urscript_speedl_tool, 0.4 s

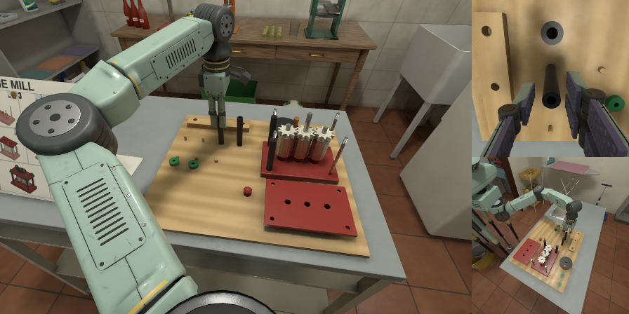R -47 380 551, 0 100 0, -14 0 -99, 33. Base. Head -10 45. Camera 493, 0 70 71, 100 0 0

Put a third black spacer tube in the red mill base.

speedl(in_tool([-0.001, 0.000, 0.042, 0.00, 0.00, 0.00]), a=5)
rq_move(184)
set_base([0.000, 0.000, 0.000])
set_head([0.00, 0.00])
